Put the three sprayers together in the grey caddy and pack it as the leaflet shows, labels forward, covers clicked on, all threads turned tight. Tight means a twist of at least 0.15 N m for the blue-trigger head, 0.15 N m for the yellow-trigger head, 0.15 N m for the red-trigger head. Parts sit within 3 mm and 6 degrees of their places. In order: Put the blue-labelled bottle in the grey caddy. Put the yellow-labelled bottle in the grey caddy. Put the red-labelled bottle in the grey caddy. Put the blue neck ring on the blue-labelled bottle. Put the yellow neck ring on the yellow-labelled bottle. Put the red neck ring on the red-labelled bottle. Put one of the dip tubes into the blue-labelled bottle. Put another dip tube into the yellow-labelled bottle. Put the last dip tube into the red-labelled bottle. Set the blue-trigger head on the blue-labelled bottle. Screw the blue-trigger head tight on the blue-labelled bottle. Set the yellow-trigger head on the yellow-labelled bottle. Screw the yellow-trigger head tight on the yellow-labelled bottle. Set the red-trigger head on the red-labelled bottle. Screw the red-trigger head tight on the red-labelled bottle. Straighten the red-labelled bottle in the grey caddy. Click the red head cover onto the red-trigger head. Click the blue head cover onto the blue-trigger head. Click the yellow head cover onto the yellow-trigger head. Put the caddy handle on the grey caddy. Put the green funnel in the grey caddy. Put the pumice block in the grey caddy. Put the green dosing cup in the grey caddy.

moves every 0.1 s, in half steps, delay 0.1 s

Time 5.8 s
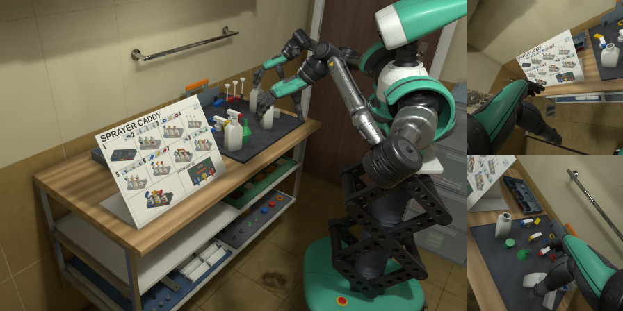C531 R544644625499600500401499513096t515488623i521606624m504606625r487607622l472604602e630628673 L541621505500600500599501486096t515512623i521394624m504394625r488393622l472396602e595613432

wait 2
R501502494498498499500
R499504486493496498500
R499506478487496499500e500498500
R500508467481494498500e502494501
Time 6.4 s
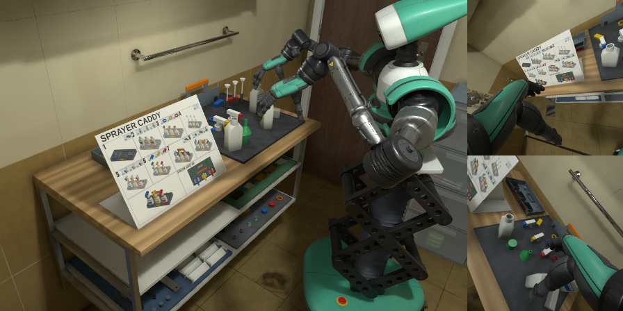C531 R544644623500600497401501511096t515488623i521606624m504606625r487607622l472604602e630628672 L541621505500600500599501486096t515512623i521394624m504394625r488393622l472396602e595613432

R500510459476492495500e503492503
R500510451472490494500e500494502
R502508442466492494500e500498500
R504506433459492491500e500500500
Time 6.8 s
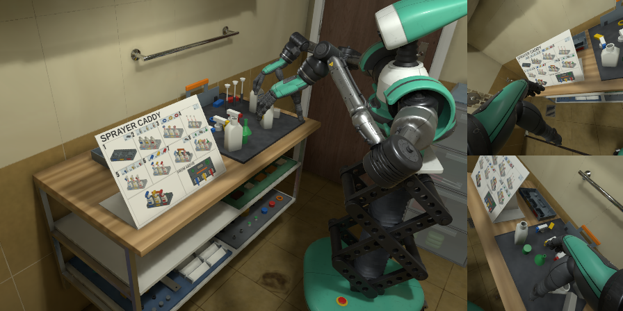C531 R544646613504598480400505505096t515488623i521606624m504606625r487607622l472604602e630627673 L541621505500600500599501486096t515512623i521394624m504394625r488393622l472396602e595613432

R503500429453494491500e500496502
R503492427446496490500e500494502
R503484427441498487500e502496501
R501474430437502484500e502494501
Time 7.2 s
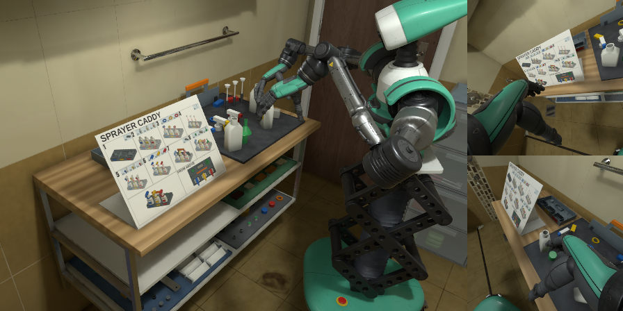C531 R546646596513584448401513497096t515488623i521606624m504606625r487607622l472604602e629627673 L541621505500600500599501486096t515512623i521394624m504394625r488393622l472396602e594613432

R497462435432508482500e500496500
R486454444427516479500e500494502
R474446459422522476500e500492502
R460442479419530472500e502492501
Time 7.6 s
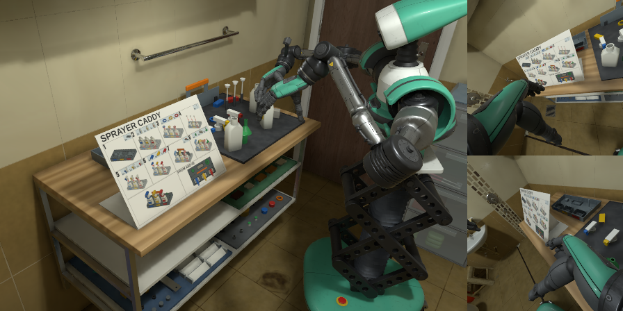C531 R544636582517547413403525494096t515488623i521606624m504606625r487607622l472604602e629626673 L541621505500600500599501486096t515512623i521394624m504394625r488393622l472396602e595613432

R443442502418538468500e502494501
R430448525420546466500e502494501
R418460551419552464500e500492502
R414472568422558465500e500494502
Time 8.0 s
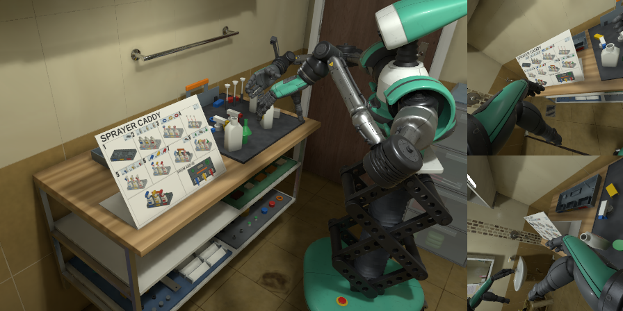C531 R531622583495489401411545500096t515488623i521606624m504606625r487607622l472604602e629624673 L541621505500600500599500486096t515512623i521394624m504394625r488393622l472396602e595613432

R417484576431562469500
R433492572442560475500
R451496563452558479500e493496498
R468508555460558479500
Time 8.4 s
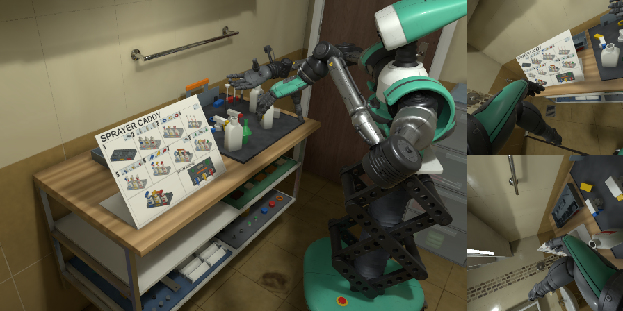C531 R513618599451452427424564508096t515488623i521606624m504606625r487607622l472604602e629623673 L541621506500600500599501486096t515512623i521394624m504394625r488393622l472396602e594613432

R482526552467558475500
R494540553473556472500
R505550554475556465500
R511550545471552458500
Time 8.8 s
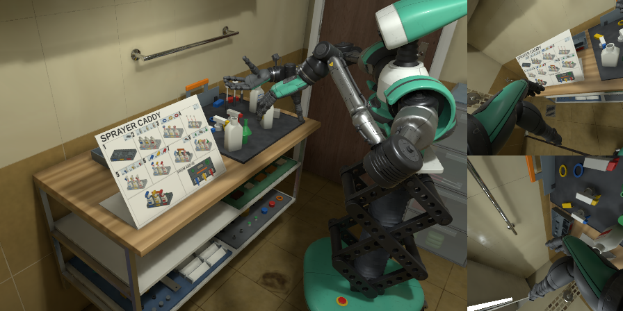C531 R508624612419452466444581519096t515488623i521606624m504606625r487607622l472604602e627623673 L541621505500600500599500486096t515512623i521394624m504394625r488393622l472396602e595612432

R510532522461538456500
R503506497449524461500
R497490488443516467500e473496490
R499496496436518466500e482500494
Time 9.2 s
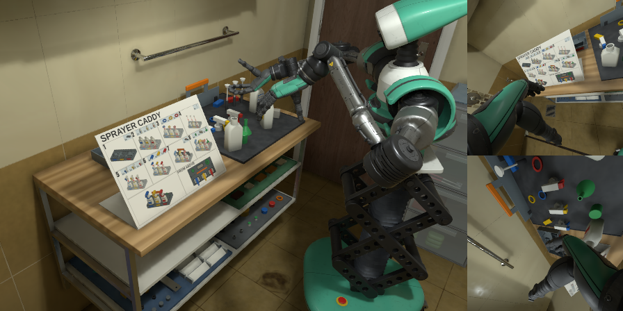C531 R509630617403475499475597502096t515488623i521606624m504606625r487607622l472604602e623621671 L541621505500600500599501486096t515512623i521394624m504394625r488393622l472396602e595612432

R505516513429526462500
R516534531426536456500
R528548540427546452500
R539554542428552449500
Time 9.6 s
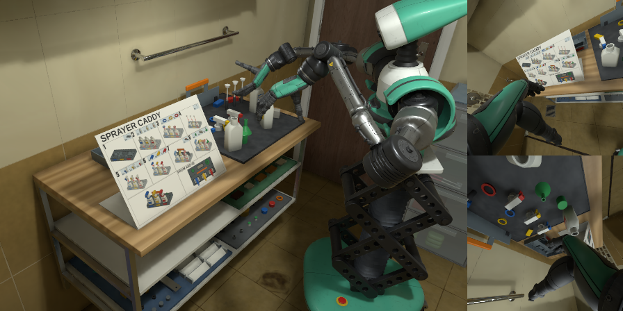C531 R511636622404510525498589455096t515488623i521606624m504606625r487607622l472604602e620621670 L541621505500600500599501486096t515512623i521394624m504394625r488393622l472396602e595613432

R546550536432552449500
R549540525436552450500e507488504
R553526514441550451500
R553516506444546454500
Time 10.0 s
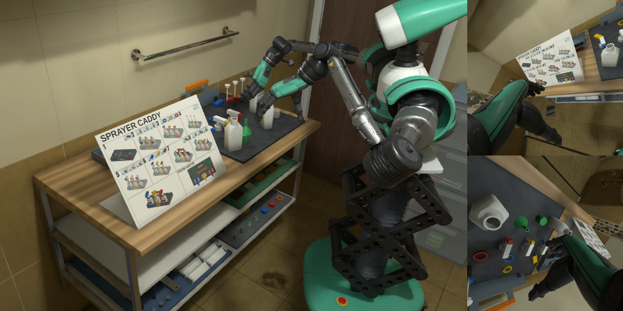C531 R521648630430559540501557418096t515488623i521606624m504606625r487607622l472604602e622620671 L541621506500600500599501486096t515512623i521394624m504394625r488393622l472396602e595613432

R549506500448540455500
R546498495455536457500
R543490492460532460500
R539486491462530464500
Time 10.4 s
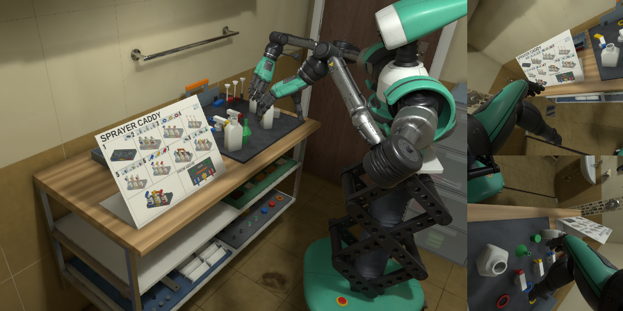C531 R533650629464589528489526404096t515488623i521606624m504606625r487607622l472604602e624620672 L541621506500600500599501486096t515512623i521394624m504394625r488393622l472396602e595613432

R533482490468526469500
R529482491473520472500
R525482492475516475500
R519482495481512480500
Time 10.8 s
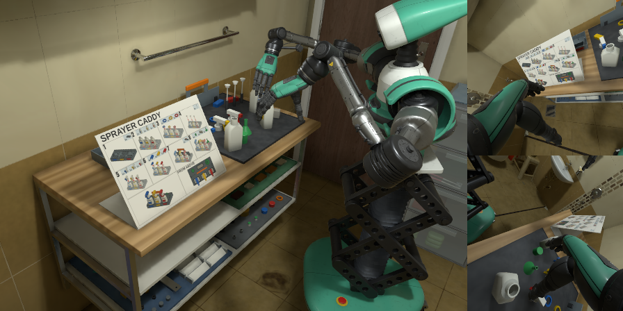C531 R541647626488599510476507403096t515488623i521606624m504606625r487607622l472604602e625619672 L541621505500600500599501486096t515512623i521394624m504394625r488393622l472396602e595613432

R515484494486510485500
R511488495489508488500
R508492498492504494500
R504496499497502497500
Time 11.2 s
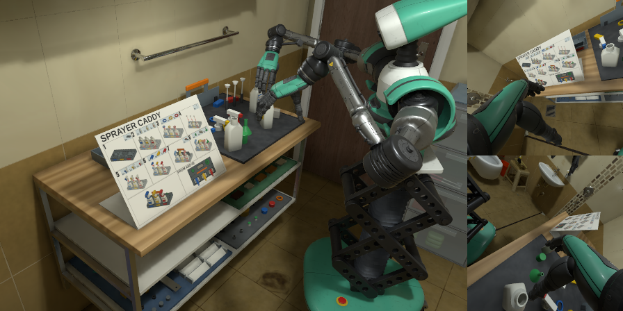C531 R544644625499600500470500405096t515488623i521606624m504606625r487607622l472604602e625619673 L541621505500600500599501486096t515512623i521394624m504394625r488393622l472396602e595613432

hold
R500500500
hold
hold
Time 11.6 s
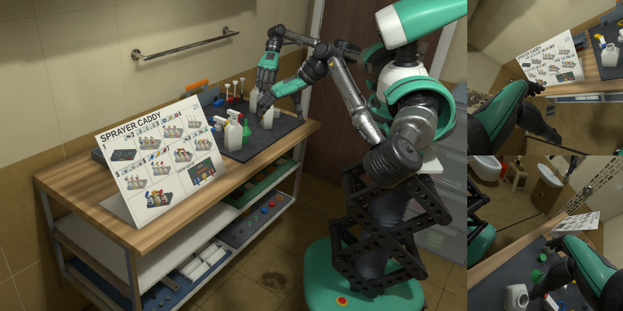C531 R544644625500600500470500405096t515488623i521606624m504606625r487607622l472604602e625619673 L541621505500600500599501486096t515512623i521394624m504394625r488393622l472396602e595613432

hold
Ri501500500r500487501l500497502
Ri502500500m501500500r500460494l502476507
Ri502500500m502500500r502439468l506444494
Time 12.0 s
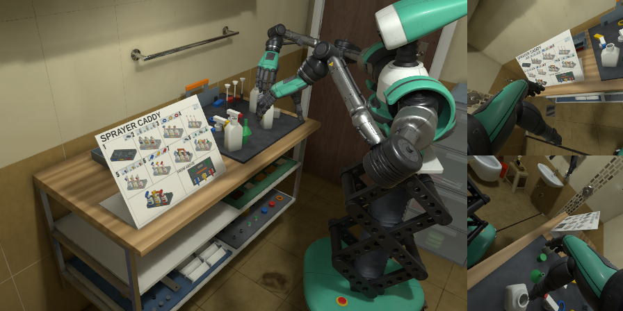C531 R544644625500600500470500405096t515488623i522606624m504606625r488599622l472602603e625619673 L541621506500600500599501486096t515512623i521394624m504394625r488393622l472396602e595613432

Rm502500500r503449451l507439465
Rr502476453l504462454
Rr501496474l501491465
Rl500500488
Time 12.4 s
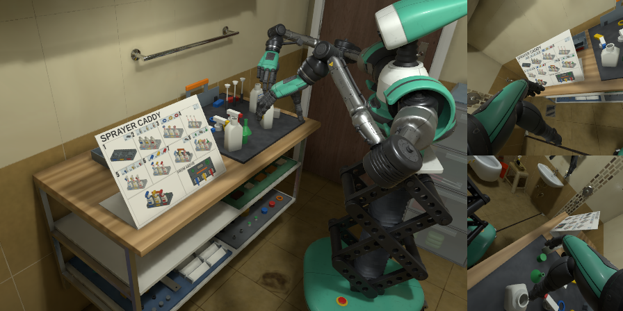C531 R544644625500600500470500405096t515488623i523606624m506606625r490540571l478537569e625619673 L541621506500600500599501486096t515512623i521394624m504394625r488393622l472396602e595613432

Rt500501500i501497501m500499500l501501495
R508500515500506500500t500506501i501490501m500493500 L508502484
R519500537500514500500t500511501i500485501m500488500 L517504461
R533498562500524500500t500514501i500488500m500488500 L529508431
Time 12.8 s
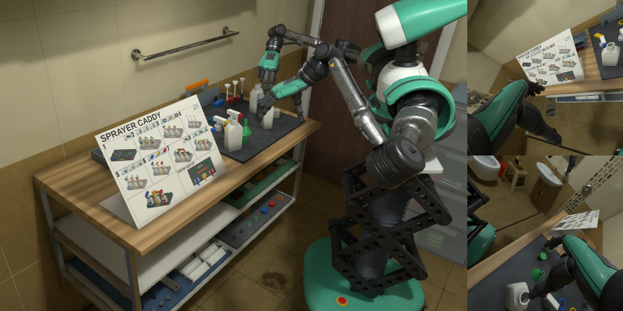C531 R545644627500600500467500406094t515491624i524598626m506602625r490541566l479539560e626619673 L541621503500600500599500486096t515512623i521394624m504394625r488393622l472396602e596612431

R544498582500532500500t500512500i500489500m500488500 L538512409
R551498593500536500500t500512500i500489500m500488500 L543514399
R552498594500536500500t500506500i500495500m500488500 L543514397e669452484
R550498595502536500500t500506500i500496500m500495500 L541514397
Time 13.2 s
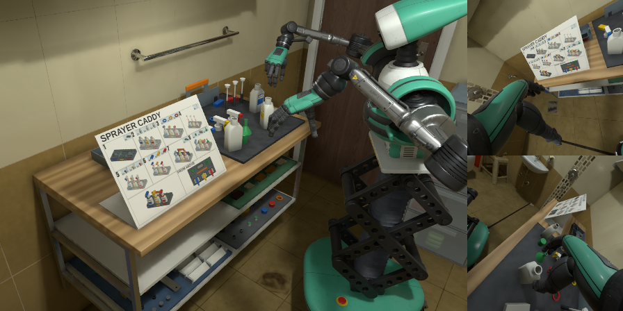C531 R554644644500600499446499416062t515507624i524583626m506586625r490541566l479539560e643614677 L549624485499600500599501486096t515512623i521394624m504394625r487393622l472396602e623606422

R548500595502538500500t500505500i500497500m500496500 L539514396
R548500595500538500500i500497500e578468489 L539516396500500498500
R550498595500536500500t500505500i500498500m500496500r500500499l500500499 L539514396
R550498595500536500500t500499500m500499500 L536512409
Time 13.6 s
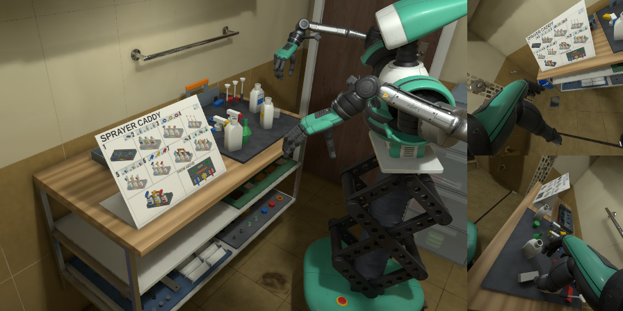C531 R564644665499600499425499433053t515513624i524580626m506581625r490541566l479539560e661605676 L557627463499600500599501486096t515512623i521394624m504394625r488393622l472396602e654600424

R550500595501536498500t500501500 L528510427e552514520
R548500595502538500500 L517508453
R547500593502538500500t500501500r500500501 L508504475
R548498595502538500500 L503500489
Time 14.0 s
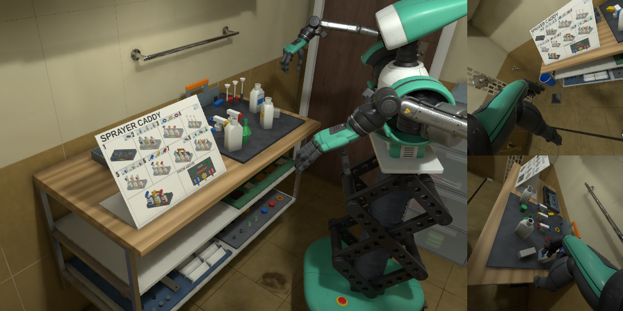C531 R575644685499600500410499456051t515514624i524579626m506580625r490540565l479539559e673601672 L563629450499600501599501486096t515512623i521394624m504394625r487393622l472396602e666602429

R548498595500536500500
R543500582500532500500 L500500500
R534500564502526500500
R521500542501516498500
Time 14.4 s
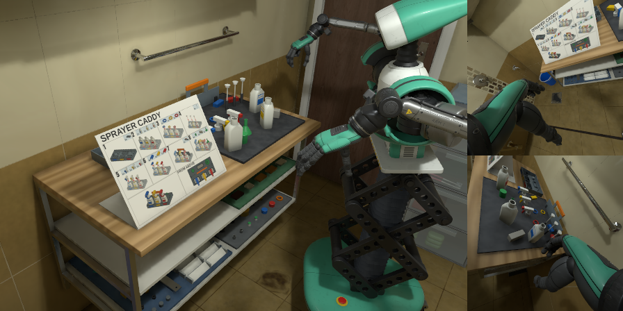C531 R584644703499600499402499479051t515514624i524579626m506580625r490540566l479539559e679598669 L563629449499600500599501486096t515512623i521394624m504394625r488393622l472396602e667602429

R510498524501508498500
R504500509500504500500
hold
hold
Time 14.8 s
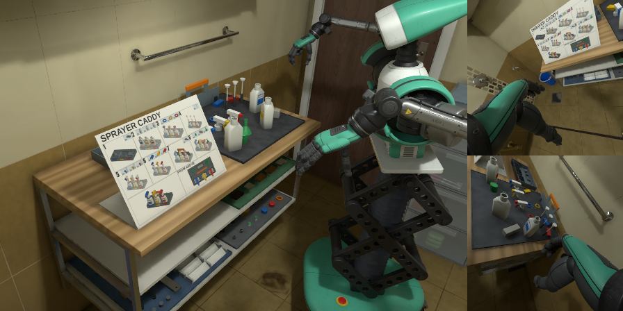C531 R586644708500600499401500485051t515514624i524579626m506580625r490540566l479539559e680598669 L563629449499600500599501486096t515512623i521394624m504394625r488393622l472396602e667602429

R500498500
B502502500
B507507498
B513513497
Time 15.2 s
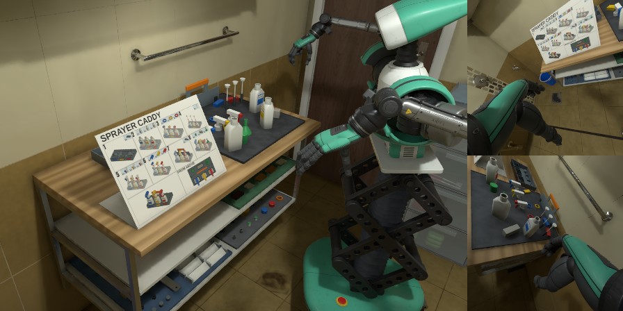C531 R586644707499600499401499485051t515514624i524579626m506580625r490540566l479539559e680598668 L563629449499600500599501486096t515512623i521394624m504394625r488393622l472396602e666602429

B519519496
B524525495
B530530493
B535535491
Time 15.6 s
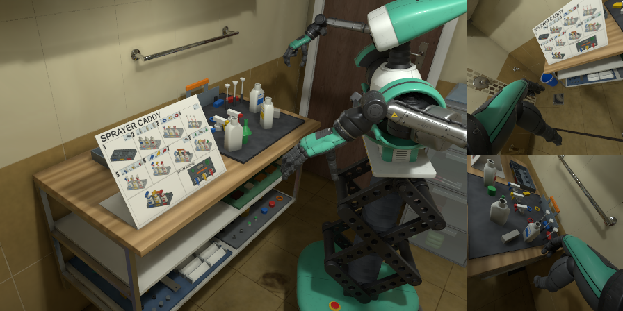C531 R578644701500600499401499487051t515514624i524579626m506580625r490540566l479539559e673598662 L551629442499600500599501484096t515512623i521394624m504394625r488393622l472396602e657602422

B539539490
B543543490
B546546490
B549548489
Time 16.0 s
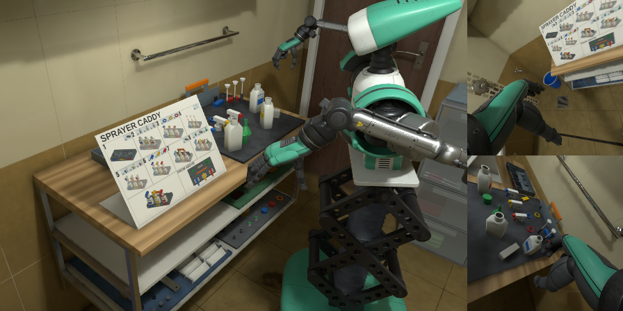C531 R564644689499600500401499489051t515514624i524579626m506580625r490540566l479539559e658598648 L529629431499600500598501482096t515512623i521394624m504394625r488393622l472396602e635602409

B550549488
B550550488
B550550488
B549548489
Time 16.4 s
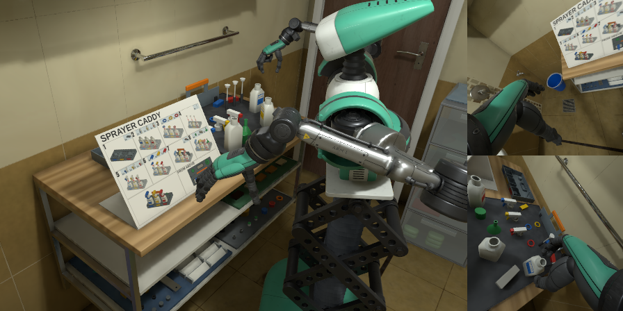C531 R545644674500600500400500493051t515514624i524579626m506580625r490540566l479539559e638598630 L501629418499600500598501478096t515512623i521394624m504394625r488393622l472396602e607602392

B547546489
B544544490
B541541490
B537537492
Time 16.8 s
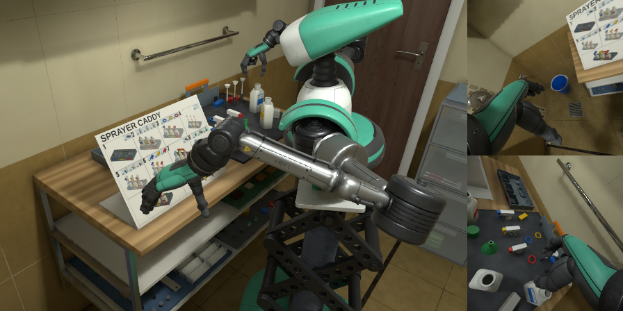C531 R526644661500600500400500496051t515514624i524579626m506580625r490540566l479539559e618598614 L475630406500600500597500475096t515512623i521394624m504394625r488393622l472396602e580602377

B532532493
B526527494
B521521495
B515515496
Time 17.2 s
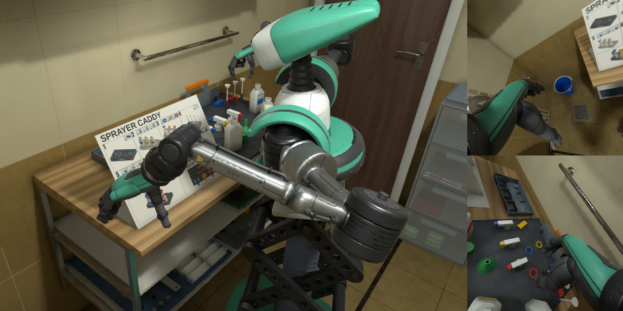C531 R514644652500600500400500498051t515514624i524579626m506580625r490540566l479539559e604598603 L458630399500600500596500473096t515512623i521394624m504394625r488393622l472396602e560602367

B509509498
R503502503500500500500
R505500502
hold
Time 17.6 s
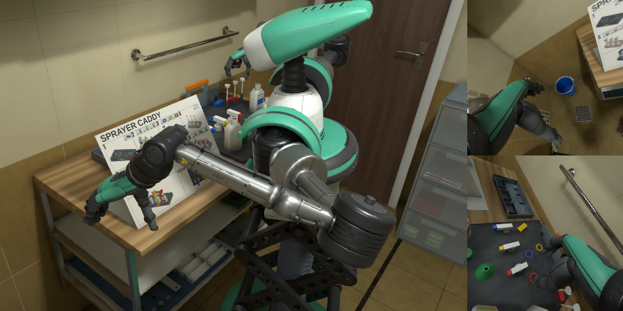C531 R511644651500600500400500499051t515514624i524579626m506580625r490540566l479539559e599598600 L454630397500600500596500473096t515512623i521394624m504394625r488393622l472396602e554602364

hold
hold
E499500
E486504
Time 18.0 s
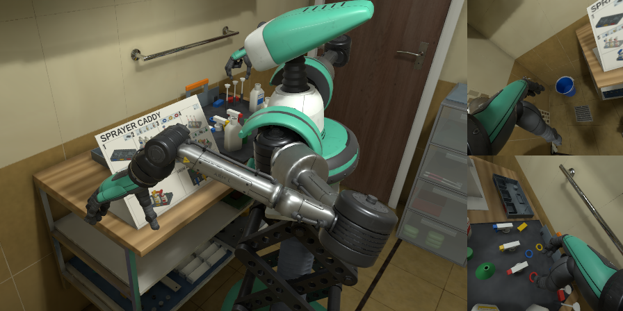C531 R512644651500600500400500498051t515514624i524579626m506580625r490540566l479539559e599598600 L454630397499600500596501473096t515512623i521394624m504394625r488393622l472396602e554602364

E459512
E425522
E397529
E386532
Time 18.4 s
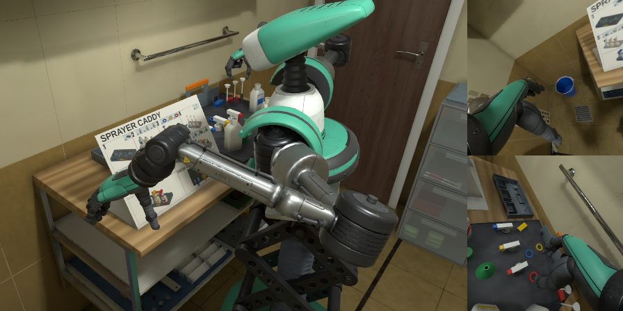C531 R512644651500600500400500498051t515514624i524579626m506580625r490540566l479539559e599598600 L454629398499600500596501473096t515512623i521394624m504394625r488393622l472396602e554602364

E395530
E423522
hold
hold
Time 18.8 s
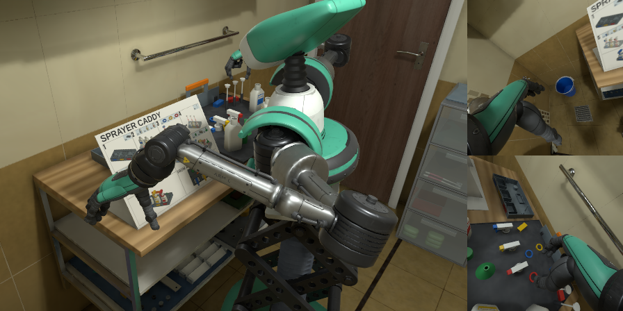C531 R512644651500600500400500498051t515514624i524579626m506580625r490540566l479539559e599598600 L454629397499600500596501473096t515512623i521394624m504394625r488393622l472396602e554602364

hold
hold
hold
hold
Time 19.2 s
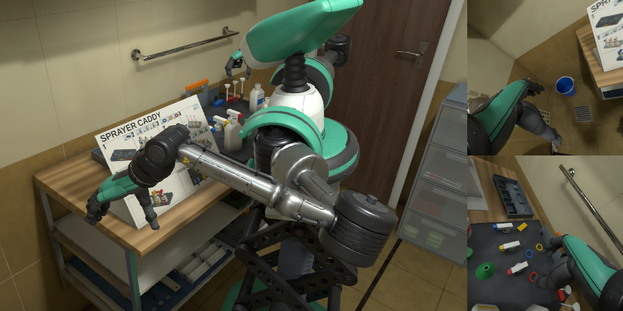C531 R512644651500600500400500498051t515514624i524579626m506580625r490540566l479539559e599598600 L454629397499600500596501473096t515512623i521394624m504394625r488393622l472396602e554602364

hold
R511506516500508500500
R524512536500516500500
R539518558500524500500
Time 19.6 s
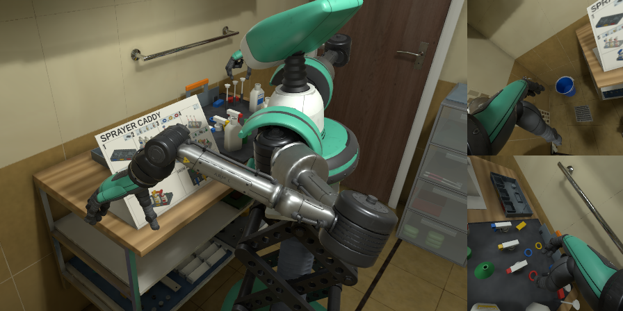C531 R513645653500600500400500502051t515514624i524579626m506580625r490540566l479539559e599598600 L454629397499600500596501473096t515512623i521394624m504394625r488393622l472396602e554602364

R546522569500528500500
R550524574501532498500
R552526575503532499500
R552526575503532499500
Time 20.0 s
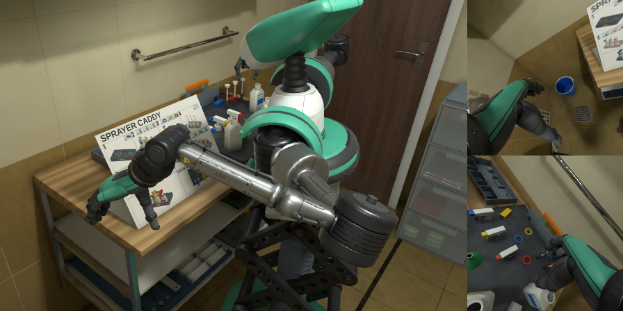C531 R523650668500600499403500523051t515514624i524579626m506580625r490540566l479539559e599598600 L454629398499600500596501473096t515512623i521394624m504394625r488393622l472396602e554602364

R549524573502532501500
R539524558500526500500
R528524541501518498500
R515520521501510498500
